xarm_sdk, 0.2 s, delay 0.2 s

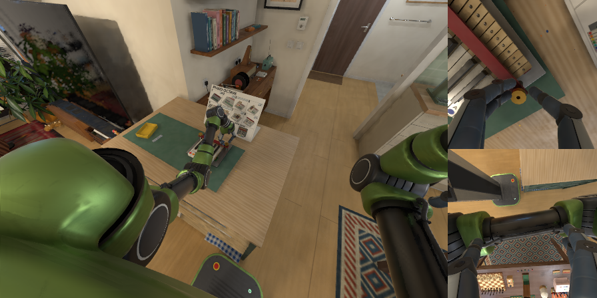R 270 -204 1447, 0 0 -100, 100 0 0, 126, tips 0 -75 146, 12 74 147, -12 74 147. L 700 364 976, -1 2 -100, 72 -69 -2, 23, tips 0 19 145, 12 -19 146, -12 -24 147. Base. Head 30 48. Camera 104 43 1663, 58 33 -75, 50 -87 0
right.set_servo_cartesian([270.5, -204.4, 1447.2, -179.9, 0.1, 90.0])
right.set_gripper_position(850)
right.move_thumb(0.0, -74.8, 145.6)
right.move_index(11.5, 73.6, 146.7)
right.move_middle(-11.5, 73.6, 146.7)
left.set_servo_cartesian([700.2, 364.5, 975.5, -178.8, -0.1, 46.0])
left.set_gripper_position(155)
left.move_thumb(0.0, 18.9, 145.3)
left.move_index(11.5, -18.6, 146.3)
left.move_middle(-11.5, -23.7, 147.3)
base.move(0.0, 0.0, 0.0)
head.move(29.9, 48.0)

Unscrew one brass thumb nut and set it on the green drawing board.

right.set_servo_cartesian([270.2, -206.4, 1446.9, -179.9, 0.0, 90.0])
left.set_servo_cartesian([670.2, 342.5, 976.0, -178.8, -0.1, 46.0])
left.set_gripper_position(137)
left.move_thumb(0.0, 19.8, 145.2)
left.move_index(11.5, -17.8, 146.4)
left.move_middle(-11.5, -17.6, 145.9)
base.move(-0.1, -0.2, -0.1)
